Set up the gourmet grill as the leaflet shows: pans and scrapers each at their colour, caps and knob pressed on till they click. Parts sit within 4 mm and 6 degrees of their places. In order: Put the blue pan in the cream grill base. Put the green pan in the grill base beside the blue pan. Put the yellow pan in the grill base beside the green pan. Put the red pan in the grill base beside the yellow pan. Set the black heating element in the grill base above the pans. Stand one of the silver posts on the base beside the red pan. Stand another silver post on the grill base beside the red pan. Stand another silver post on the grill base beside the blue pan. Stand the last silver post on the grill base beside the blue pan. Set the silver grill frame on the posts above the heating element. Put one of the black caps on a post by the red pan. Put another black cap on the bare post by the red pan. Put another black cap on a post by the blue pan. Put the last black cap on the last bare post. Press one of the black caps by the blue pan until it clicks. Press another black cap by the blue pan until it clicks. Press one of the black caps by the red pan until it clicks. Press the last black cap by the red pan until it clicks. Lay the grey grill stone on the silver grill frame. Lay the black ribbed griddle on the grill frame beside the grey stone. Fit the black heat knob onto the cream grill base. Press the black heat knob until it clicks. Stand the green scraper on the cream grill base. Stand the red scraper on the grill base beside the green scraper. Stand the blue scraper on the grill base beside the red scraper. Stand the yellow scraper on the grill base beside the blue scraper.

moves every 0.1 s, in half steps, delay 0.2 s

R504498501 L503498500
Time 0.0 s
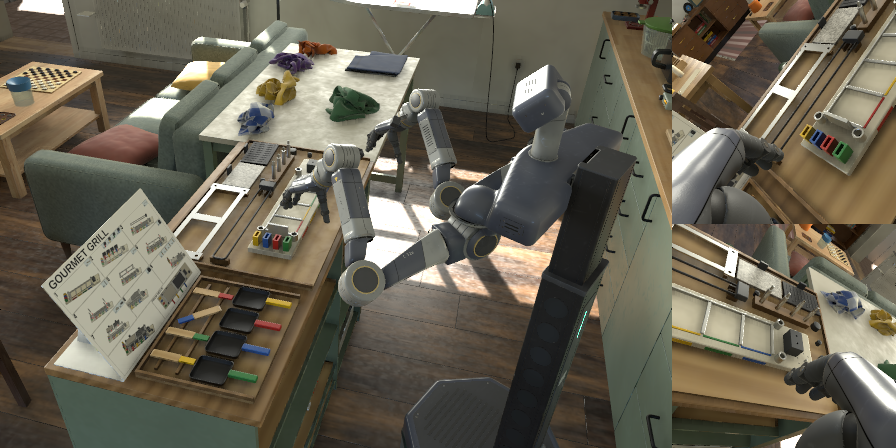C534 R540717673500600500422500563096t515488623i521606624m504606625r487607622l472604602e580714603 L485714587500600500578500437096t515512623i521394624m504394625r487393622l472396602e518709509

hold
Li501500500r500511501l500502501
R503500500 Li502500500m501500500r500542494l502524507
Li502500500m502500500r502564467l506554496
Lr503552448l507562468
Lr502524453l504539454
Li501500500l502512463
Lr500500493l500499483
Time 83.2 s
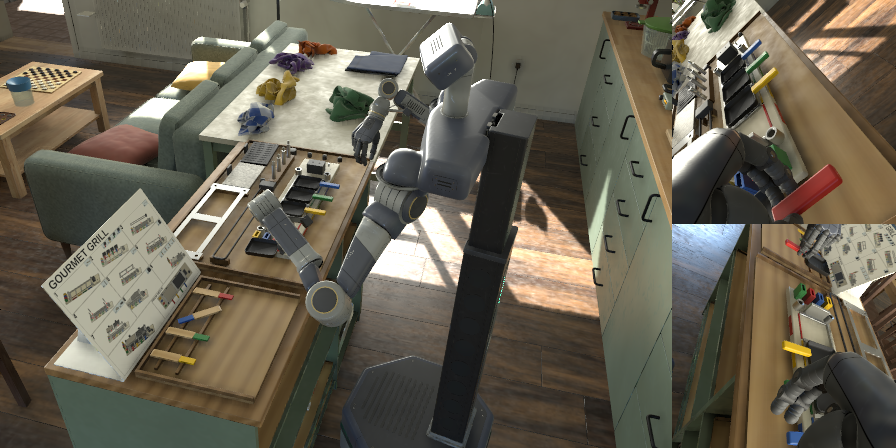C534 R528738702500600500438500422031t514524624i523569626m506570625r490540566l479539559e607722708 L468749598496600500476499403012t515465623i523438625m506438625r490457556l478458551e496724513

L520486598e445484569
L520486598e449482574
L523486598503502500500e453482579
L521498594e464488580
L518516584e479496574
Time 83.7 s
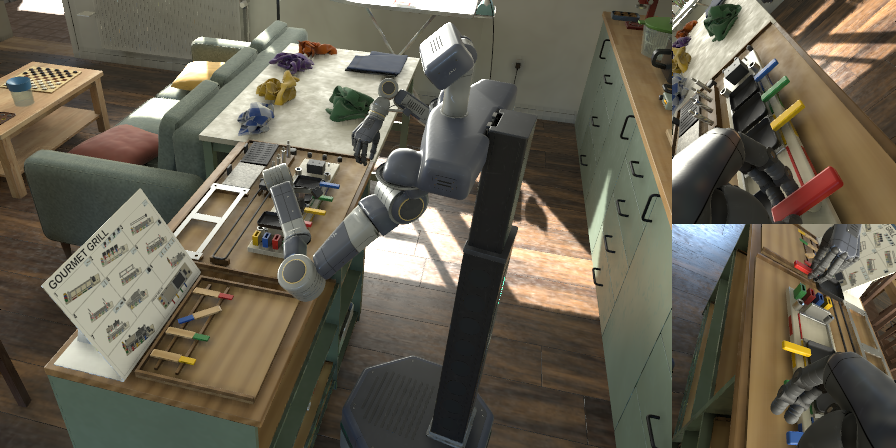C534 R529737702500600500438500422031t514524624i523569626m506570625r490540566l479539559e607722708 L473746623496600500476499403012t514465623i523438625m506438625r490457556l478458551e483720528

L512544558e498512548
L508568530e512526521
L503566510
L501550498
L499526494
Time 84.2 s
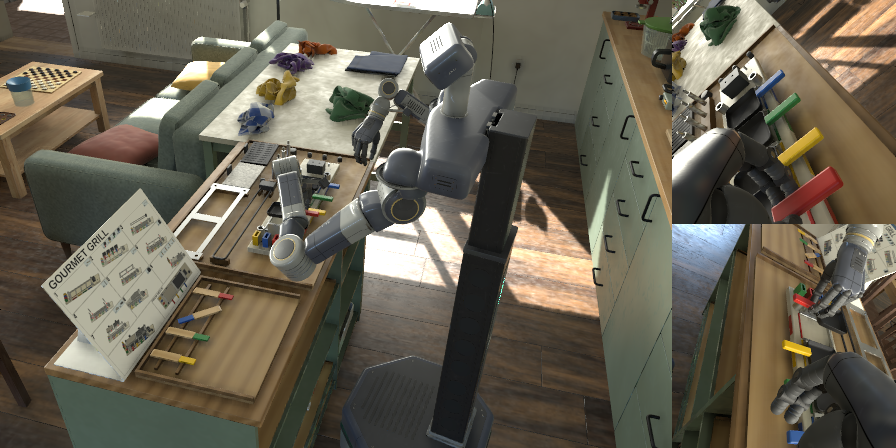C534 R529738702500600500438500422031t514524624i523569626m506570625r490540566l479539559e607722708 L478756644496600501475500403012t514465623i523438625m506438625r490457556l478458551e480723544

L501508496
hold
hold
hold
hold
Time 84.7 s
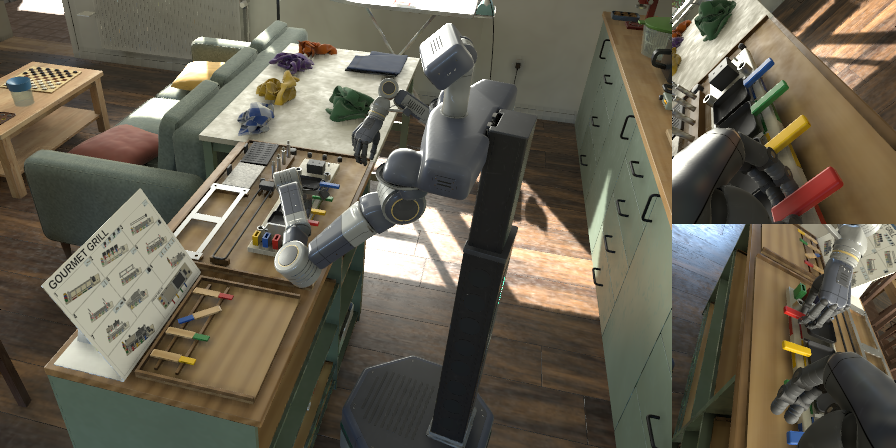C534 R529738702500600500438500422031t514524624i523569626m506570625r490540566l479539559e607722708 L477761643496600501475500403012t514465623i523438625m506438625r490457556l478458551e481725543

hold
L501496496
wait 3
L502508497502500501500
L502516497502500504500
L502516497
L502512497t503476490i499512495m499515492
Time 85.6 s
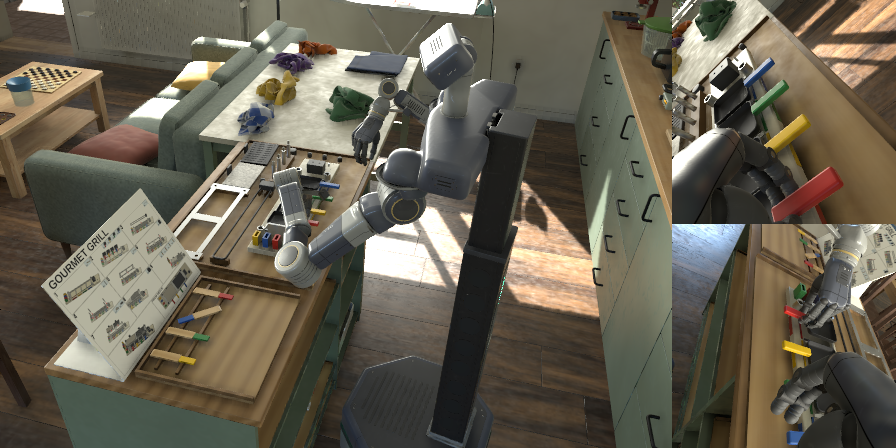C534 R529738702500600500438500422031t514524624i523569626m506570625r490540566l479539559e607722708 L477762643495600502475501403012t514465623i523438625m506438625r490457556l478458551e482726542

L501508498
L501502498
hold
hold
R497476498500502500500t501492500i500508500m500508500 Lt501487496i499506498m500507497
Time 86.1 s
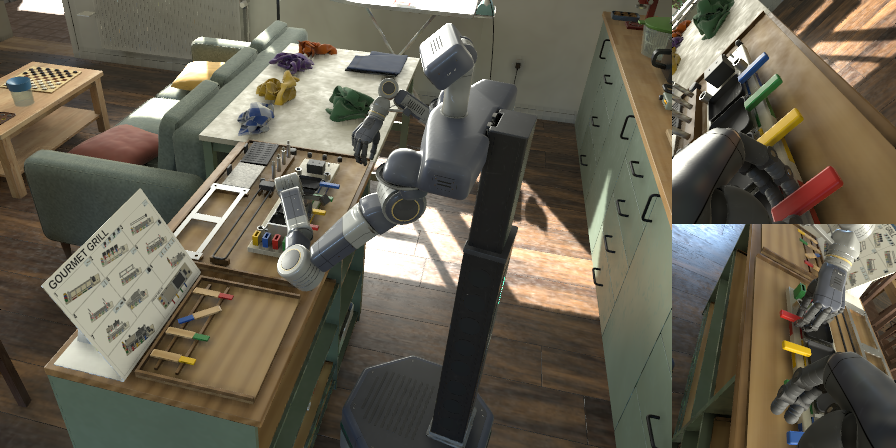C534 R529738702500600500438500422031t514524624i523569626m506570625r490540566l479539559e607722708 L477765643494600502475501403012t514466623i523438624m505439624r490457556l478458551e483727542

R487456498500506500500t501484500i500516500m500516500 Lt500499500i500500501m500501500
R457472498500516500500t500479500i500521500m500521500 Lt500501500i500498500m500499500
R427500499500528500500t500484500 L501494498t500502500i500497500m500497500
R411518500500534500500e455496514 L501474498t500503499i500496499m500496499
R407524502502536501500 L500450497t500509500i500492500m500492500r500501502l500501501
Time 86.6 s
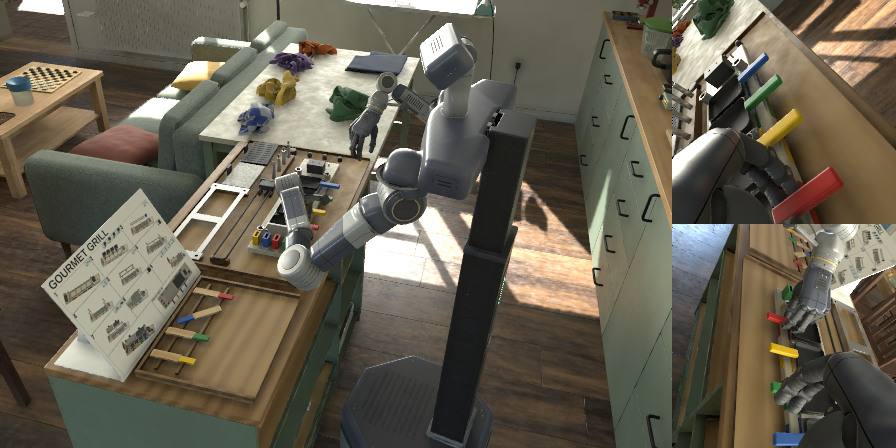C534 R522732702500600500431500428066t515507625i523588626m506587626r490540566l479539559e601719712 L478765643494600502475501403016t514468624i523437625m505437625r490457556l478458551e483727542

R407526502502538501500 L494432495501494498500t501518501i500483501m501484501r500504504l500500503
R408526500502538501500 L486424492501486498500i500487501r500501505l500501503e477466501
R408526500502536501500 L475444490500478500500r500501503l501502506e483472493
R407526502502536501500 L465472487500470500500i500498500r500500506
R406526501502538501500 L460492484501464498500l500500503
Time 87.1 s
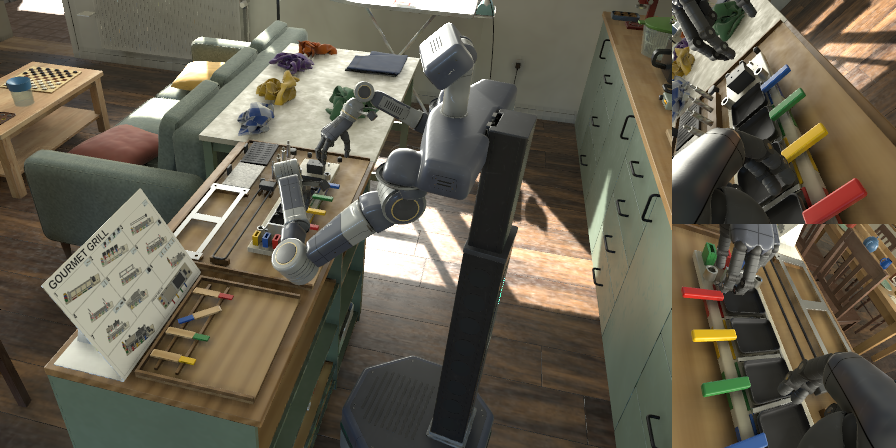C534 R496739703501600500410501456076t515501625i523592626m506592625r490540566l479539559e586718715 L475749642495600502482501402049t515485624i523421625m506421625r490459560l478459554e478720542

R407526499502538501500e434494499 L458500482503464500500t500501500r500501504l500500502
R408526500500536503500e434490496 L459504485503464500500r500500502
R409526503500536503500 L459502485501464498500
R409526503502538501500 L459502485500464500500
R407526502502538501500 L459504485502464501500l501500501
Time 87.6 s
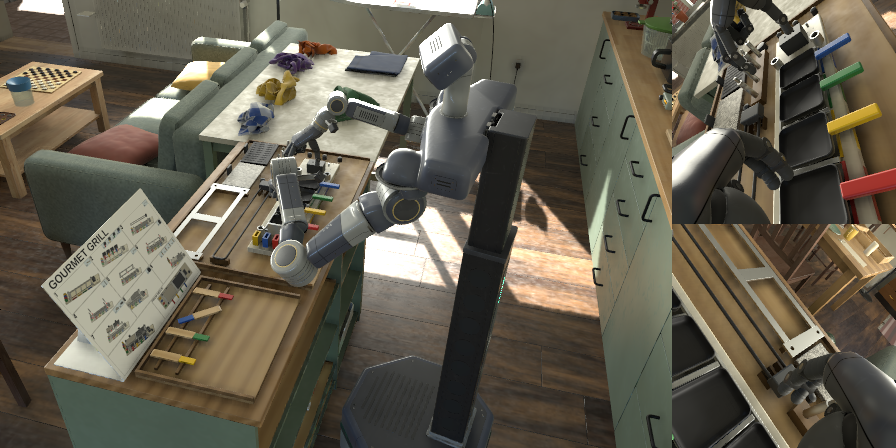C534 R470746704501600499401501489076t515501625i523592626m506592625r490540566l479539559e568717714 L463748639495600502516503401052t515487624i523420625m506420625r490460566l478461559e480721538

R410526502502536501500 L461502486502464501500
R417528502502532501500 L459502485500464500500e500502500
R444534502503524502500 L461502486501466498500e497498500
R474536501503512502500 L461502486503466500500
R492524501502504501500 L462502485502464501500
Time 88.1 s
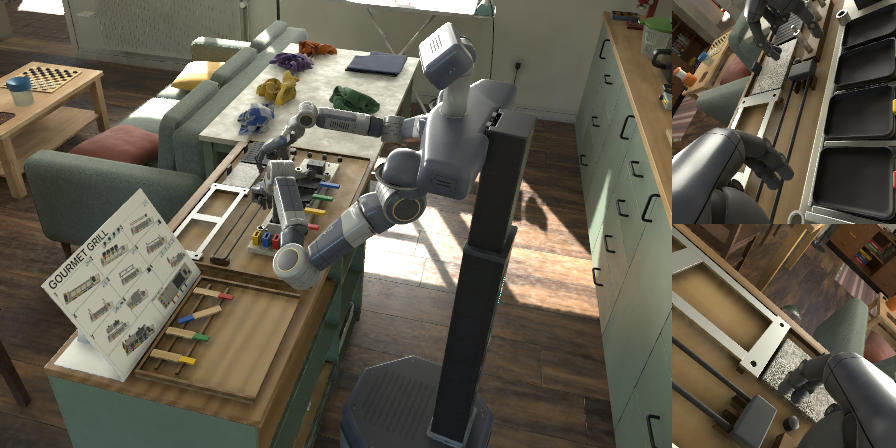C534 R447753704501600499402501519076t515501625i523592626m506592625r490540566l479539559e550714708 L453749635495600501546503411052t515487624i523420625m506420625r490460566l479461560e481722538

L462502485500464500500
L461502486500464500500
L461502486500464500500
L461504486500464500500
L459502485502466501500e491492516
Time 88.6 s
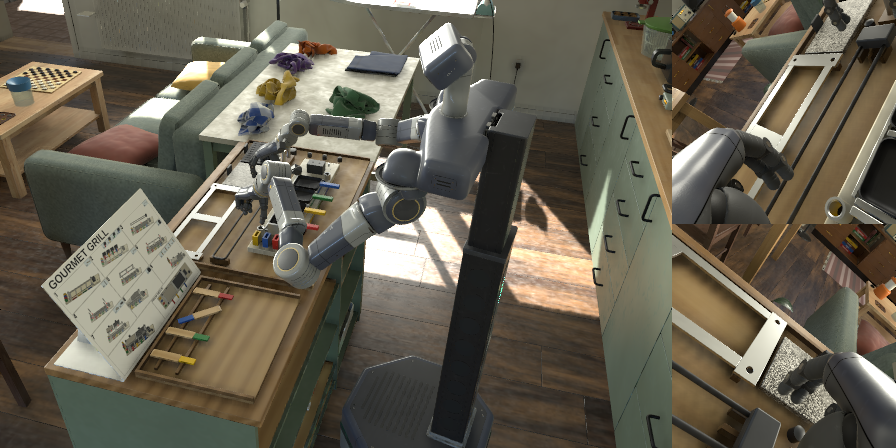C534 R443758705500600500403500524076t515501625i523592626m506592625r490540566l479539559e547715706 L440750631496600501575504434052t515487624i523420625m506420625r490460566l479461560e480723541

L459502485502466501500
L459504485501464498500
L462514487501466498500
R503498500 L467526488500470500500
L479536492502480501500
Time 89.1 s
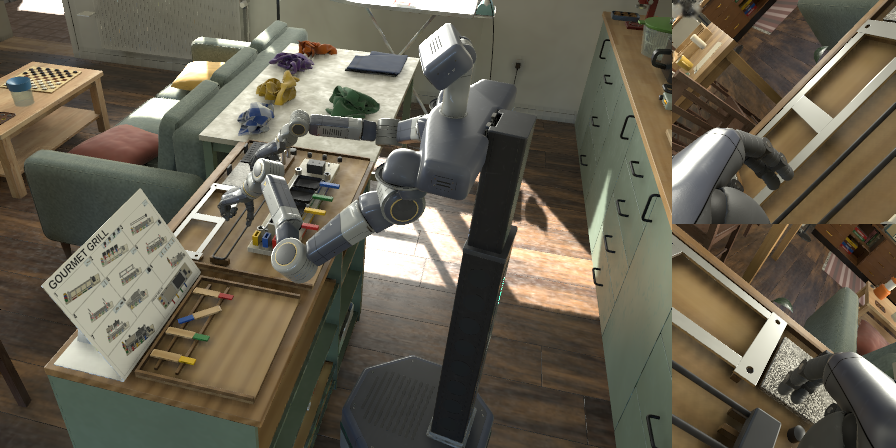C534 R443759705500600500403500524076t515501625i523592626m506592625r490540566l479539559e547715706 L428751627497600501593503464052t515487624i523420625m506420625r490460566l479461560e479722545

L494538495502492501500
L500524497499498502500
L501508498
L503500500500500500500
hold
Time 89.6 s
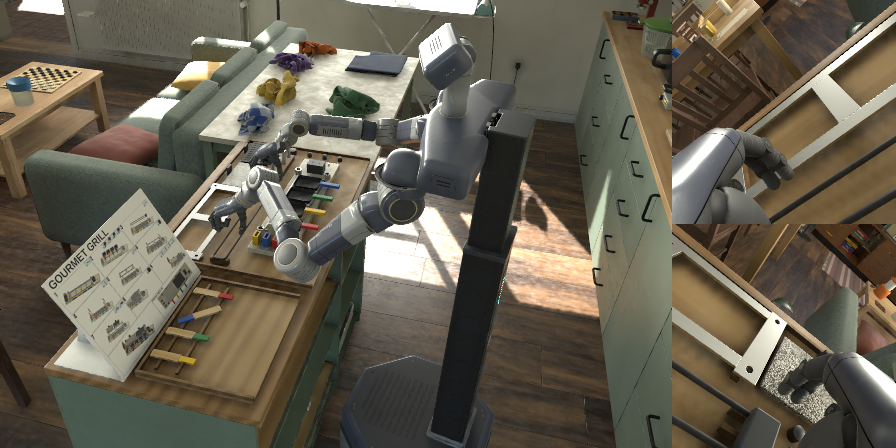C534 R443758705500600500403500524076t515501625i523592626m506592625r490540566l479539559e547715706 L423760626496600500597504476052t515487624i523420625m506420625r490460566l479461560e481725547

R501502498t500503500i500498500m500496500 L503500500t500501500i500498500m500498500
R502516497500502500500t500504500i500497500m500495500e498500499 L502516497e501500498
R504532495t500504500m500495500 L502534497i500499500
R504538495t500504500i500497500m500497500 L502540497501500498500
R502534497t500503500i500497500 L502534497
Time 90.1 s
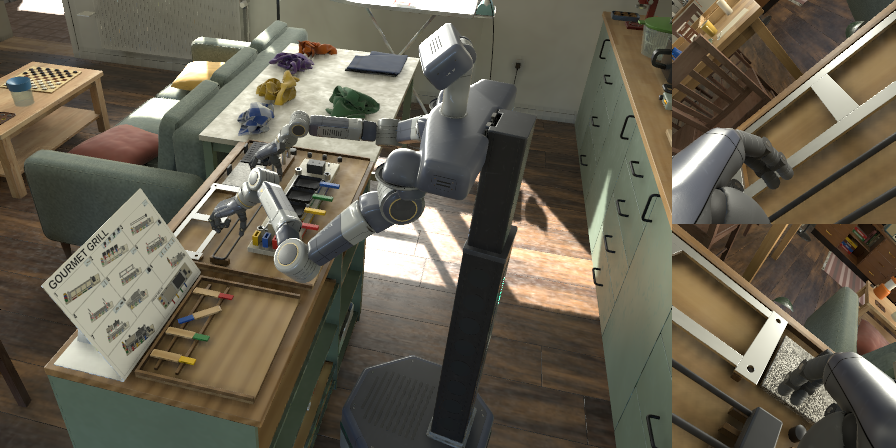C534 R443761705500600500403500525070t515504625i523590626m506588625r490540566l479539559e547716706 L424762626496600500597503476055t515488624i524418625m506418625r490460566l479461560e481726547

R502518497 L502518497
R502504497t500504500i501500500m500497500 L501504498
Rt500514499i500495500m500493499r500500498l500501498
R503498500t500504500i500499500m500498500r499500500l500501500
Rt500497500m500503500r500500501l500500501
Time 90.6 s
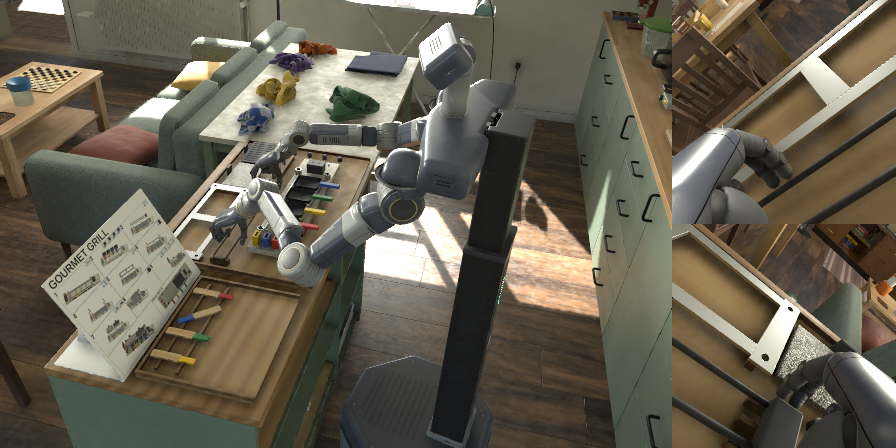C534 R444767704500600500403500525062t515509625i524587626m506585625r490540566l479539559e548718704 L424768626497600501597503476055t515488624i524418625m506418625r490460566l479461560e483728546

Rt500492500
hold
Rt500498500 L503498500
hold
hold
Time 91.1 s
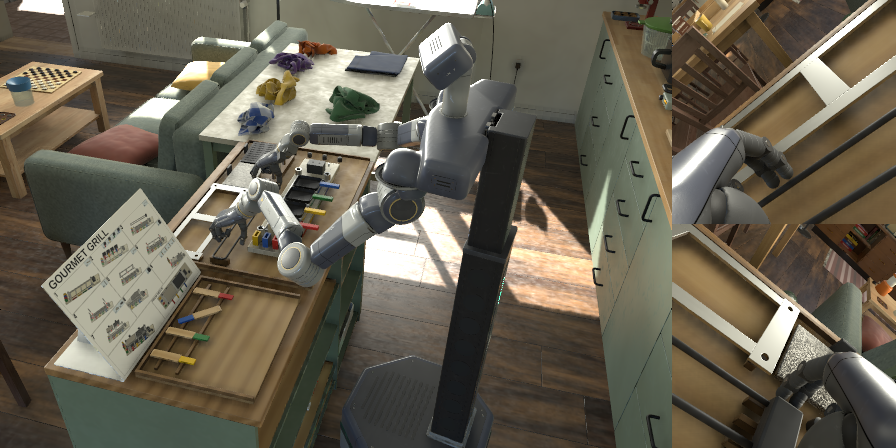C534 R444767704500600500403500525063t515507624i523585626m506586625r490540566l479539560e548718704 L424768626497600501597503476055t515488624i524418625m506418625r490460566l479461560e483728546

Rt500505500i500497499m500495500 Lt500495500i500508500m500508500
Li500510500m500511500
Rt500505500i500496500m500495500 Lt500495500i500505500m500505500
Rt500504500i500495500m500495500 Lt500496500i500505500m500504500
Rt500504500i500495500m500495500 Li500501500m500501500
Rt500504500i500495500m501500500 Lt501491499i500504499m500504499r500500497l500500498
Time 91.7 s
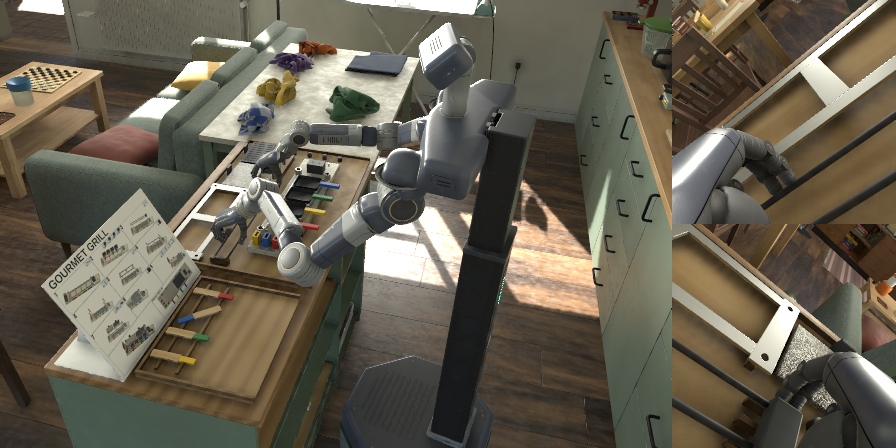C534 R444767704500600500403500525053t515513624i523581625m506581625r490540566l479539560e548718704 L424768626497600501597503476044t515484625i524425626m506425625r490460566l479461560e483728547

Rt500502500i500499500m500499500 Lt501486498i499505499m500505498
Rt500507499i500498500m500497499r500500498l500500499 Lt501487498r500500497l501500497
Rt500512499i500495500m500494499r500500497l501500497 Lt501486498i499508499m500507498r500500497
Rt500513498i500494499 Lr500500497l501500498
Rt501514498i500492499m500493498r500500497l501501497 Lr500500497l500500498
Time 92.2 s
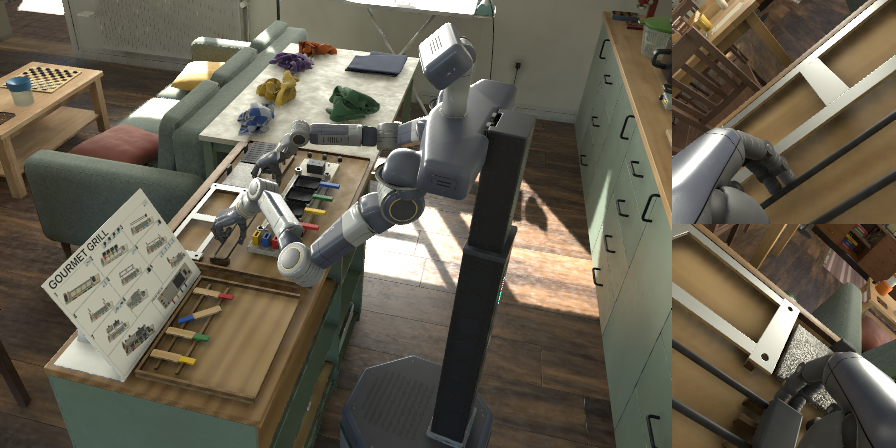C534 R444767704500600500403500525051t515514624i524579625m506580625r490540565l478539559e548718704 L424768626497600501597503476042t515483624i523426625m506426625r490460563l479460557e483728546

Rr500500497l501501497 Lr500500497l500500498
hold
Ri499493499m500493499r500500497l500500498 Lr500499497l500499498
Rr500500497l500500498
R501484498 L503486500
R501462498r500501497l500501498 L503462500i500507499r499499498l500499498
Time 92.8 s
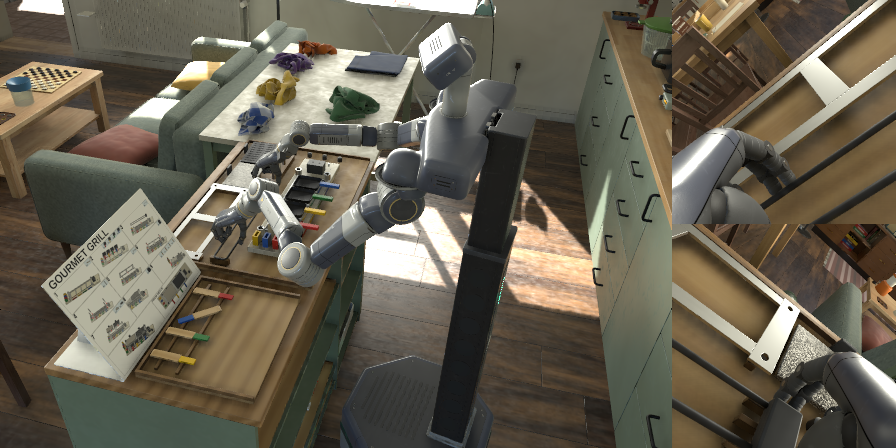C534 R444767704500600500403500525049t515514624i524579625m507579625r491540560l479540554e548718704 L424768626497600501597503476042t515483625i523427625m506426625r490459558l479460553e483728546

R503438500 L501438498
R503420500 L501420498e476466502
R509412504r499501499l500501499 L509414504r500498499e473460507
R521414512 L522416514e474464516
R542434528e526476529 L543436529e481474526
